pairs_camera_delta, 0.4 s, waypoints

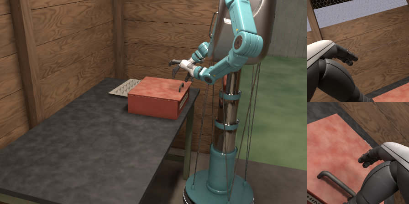R 179 -144 1908, -9 91 41, -95 -21 24, 96, tips 15 -12 123, 21 106 124, 5 106 125. L 136 -159 1657, -42 28 86, 67 74 8, 96, tips 15 12 123, 21 -106 124, 4 -107 125. Base. Camera 1618, 1 -92 -39

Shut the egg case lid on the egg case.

R: position x=+34 y=-95 z=+35 rotation rx=+0.6 ry=-0.8 rz=+1.7 thumb thumb_x=+0 thumb_y=+0 thumb_z=+0 index index_x=+0 index_y=+0 index_z=+0 middle middle_x=+0 middle_y=+0 middle_z=+0 | L: position x=+0 y=+0 z=+0 grip=-1 thumb thumb_x=+0 thumb_y=+1 thumb_z=+0 index index_x=+0 index_y=+0 index_z=+0 middle middle_x=+0 middle_y=+0 middle_z=+0
